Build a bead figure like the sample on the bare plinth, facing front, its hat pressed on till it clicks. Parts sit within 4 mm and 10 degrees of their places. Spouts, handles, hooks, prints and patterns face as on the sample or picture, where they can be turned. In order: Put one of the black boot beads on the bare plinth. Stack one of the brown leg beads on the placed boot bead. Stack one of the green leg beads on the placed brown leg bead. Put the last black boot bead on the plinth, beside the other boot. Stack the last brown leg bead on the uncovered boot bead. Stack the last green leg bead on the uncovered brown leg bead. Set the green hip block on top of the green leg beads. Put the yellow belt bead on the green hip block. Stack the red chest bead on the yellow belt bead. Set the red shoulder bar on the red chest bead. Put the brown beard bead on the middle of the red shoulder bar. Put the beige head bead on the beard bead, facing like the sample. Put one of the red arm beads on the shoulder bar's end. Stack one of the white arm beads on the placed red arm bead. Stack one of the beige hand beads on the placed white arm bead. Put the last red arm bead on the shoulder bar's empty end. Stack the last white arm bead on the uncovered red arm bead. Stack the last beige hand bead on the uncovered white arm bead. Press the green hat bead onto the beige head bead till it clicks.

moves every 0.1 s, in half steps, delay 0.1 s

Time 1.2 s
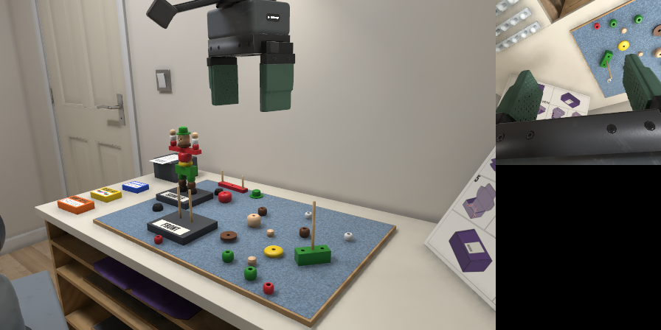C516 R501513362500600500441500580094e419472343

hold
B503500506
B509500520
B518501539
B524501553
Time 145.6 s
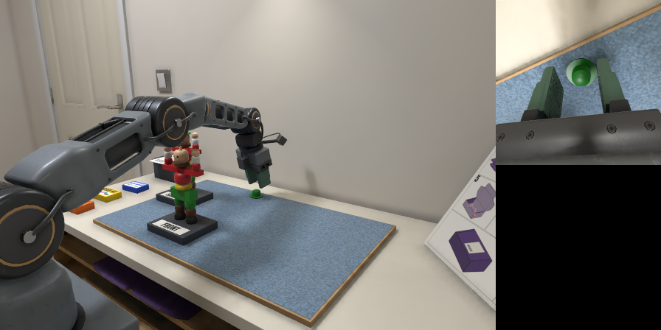C516 R506584502519597514560500420041e456526421

hold
R500510500
R500520500
R500530500
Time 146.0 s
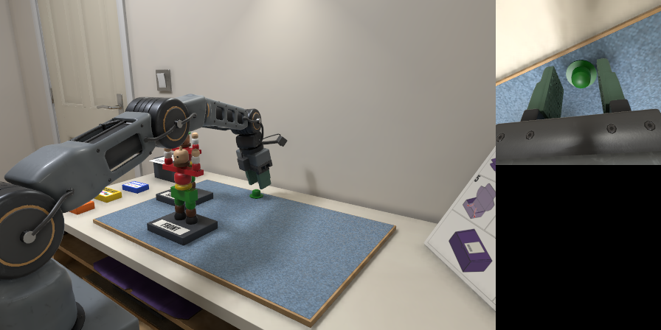C516 R507586502519597515560500420041e457527421

R500530500500500500473
R499522501
R500510500
R500504500
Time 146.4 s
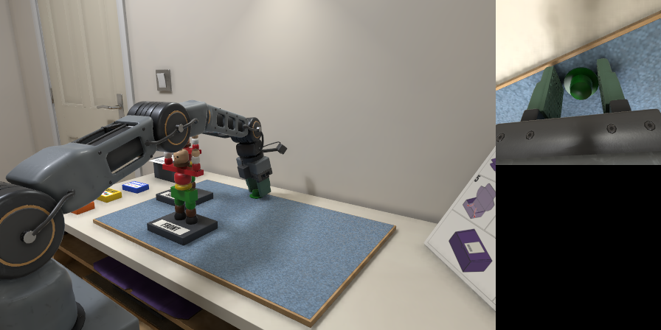C516 R506591502519597515560500420041e457528422

hold
hold
hold
hold
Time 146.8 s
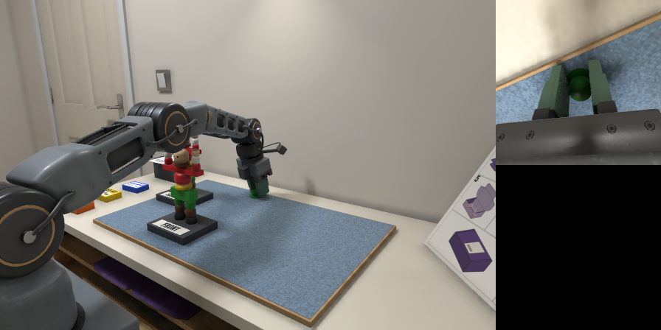C516 R506591502519597515560500420025e457529422

hold
R497482497
R492462490
R479438476500498500500
R465424461
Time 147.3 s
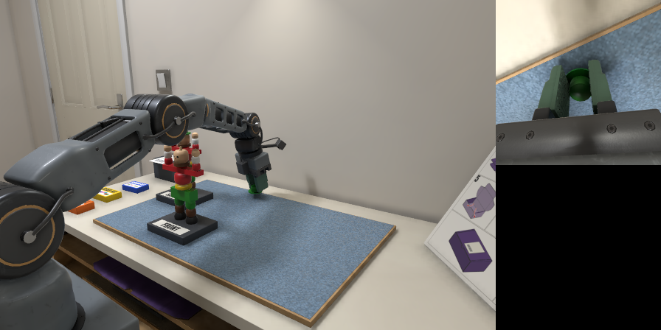C516 R504584500519597515560500420025e455520419

R456418450500498500500
R453422444499498501500
R452426440499498501500
R450430439499498501500
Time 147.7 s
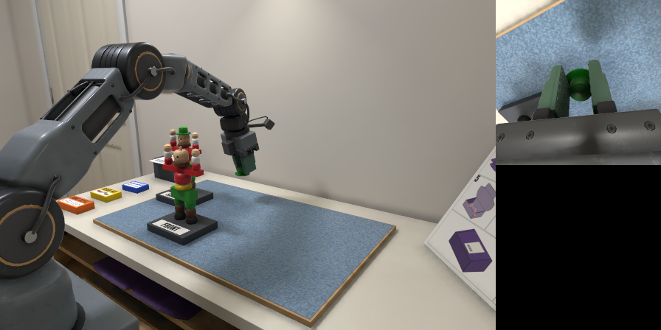C516 R494567488519597516562500421025e447497407

R447432439499498501500
R446436438499496501500
R446438435
R444438433500498500500
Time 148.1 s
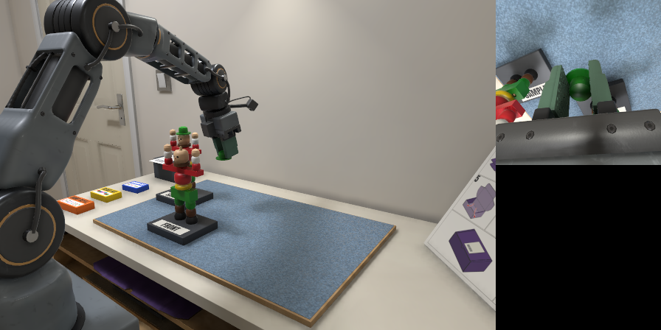C516 R482552474519597516564501423025e438483392

R441440434500498500500
R441444434499496501500
R441448431
R440454429497498500500
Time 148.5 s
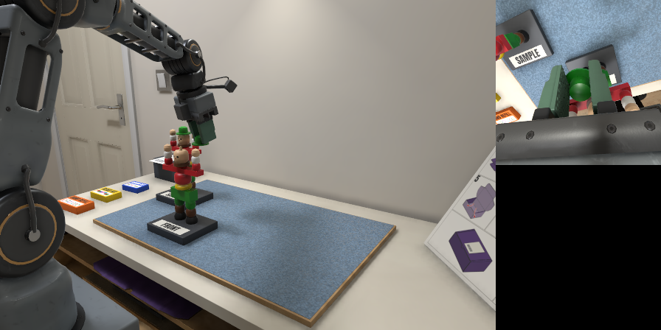C516 R469540459518597517565501424025e428474374

R443468432497498500500
R450484442499498501500
R467500462
R484512482
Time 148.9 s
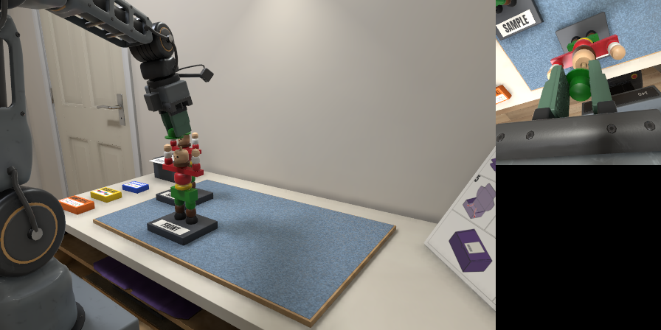C516 R459536446518597517566500425025e421472360

R496512496
R500504500500498500500
hold
hold
